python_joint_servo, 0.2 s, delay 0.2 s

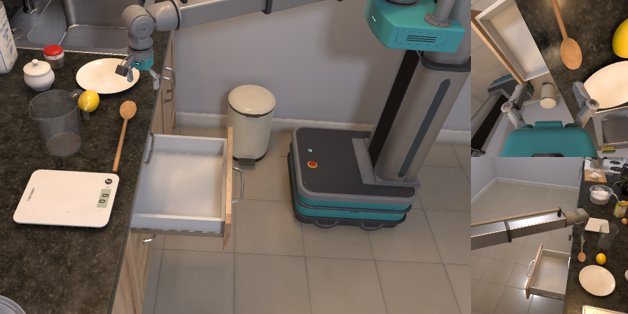R joints -32 258 258 0 -90 -38, 895 527 1024, -1 0 -100, 94 -35 -1, 70. Torso joints 719. Camera 681 1601 1808, -5 -71 -70, -100 -1 8
arm.servo_j([-0.557, 0.258, 0.258, 0.005, -1.574, -0.661])
arm.gripper.move(0.070)
torso.move(0.719)

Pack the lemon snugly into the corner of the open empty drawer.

arm.servo_j([-0.495, 0.302, 0.302, -0.005, -1.560, -0.928])
